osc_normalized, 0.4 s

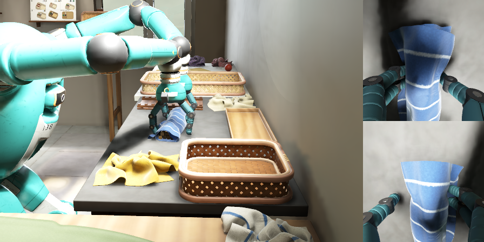R 531 -65 19, 4 -1 -100, -99 12 -4, 84, tips 0 -51 145, 12 50 146, -12 50 146. L 540 89 18, -2 0 -100, 99 -13 -2, 41, tips 0 31 145, 12 -27 146, -12 -27 146. Base. Camera 609 -1269 391, -4 96 -27, 100 4 0

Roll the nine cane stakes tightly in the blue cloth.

[-0.078, 0.010, -0.001, 0.000, 0.000, 0.000, -0.34, 0.000, 0.000, 0.000, 0.000, -0.004, 0.006, 0.000, 0.000, 0.000, 0.000, 0.000, 0.000, 0.000, 0.000, 0.000, 0.58, 0.000, 0.000, 0.000, 0.000, 0.000, 0.000, 0.000, 0.000, 0.000, 0.000, 0.000, 0.000]
